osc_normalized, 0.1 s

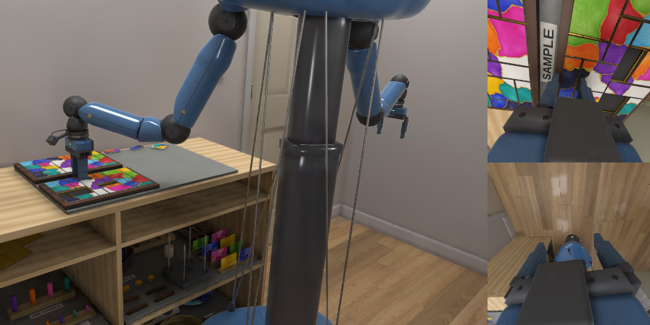R 403 -624 131, 0 0 -100, -78 -62 0, 94. L 215 661 42, 0 0 -100, -88 -48 0, 38. Base. Camera -1180 497 532, 92 -26 -30, -25 -97 6

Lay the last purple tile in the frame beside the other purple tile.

[0.000, 0.000, 0.000, 0.000, 0.000, 0.000, -1.00, 0.001, 0.000, 0.024, 0.000, 0.000, 0.000, 0.09, 0.000, 0.000, 0.000]
